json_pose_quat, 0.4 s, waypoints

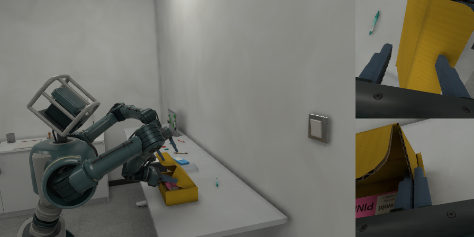R 472 -82 115, 93 -10 -36, -11 -99 0, 2. L 481 -2 214, 43 -5 -90, -90 9 -43, 63. Base. Camera 102 -1186 615, 34 92 -18, 94 -35 -5
{"right": {"position": [0.472, -0.082, 0.115], "rotation": [0.031, 0.823, -0.043, 0.566], "gripper": 0.002}, "left": {"position": [0.481, -0.002, 0.214], "rotation": [0.145, -0.653, 0.725, -0.165], "gripper": 0.063}, "base": [0.000, 0.000, 0.000]}

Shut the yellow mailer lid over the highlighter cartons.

{"right": {"position": [0.473, -0.082, 0.116], "rotation": [0.030, 0.824, -0.045, 0.563], "gripper": 0.000}, "left": {"position": [0.481, -0.002, 0.203], "rotation": [0.144, -0.653, 0.725, -0.163], "gripper": 0.064}}
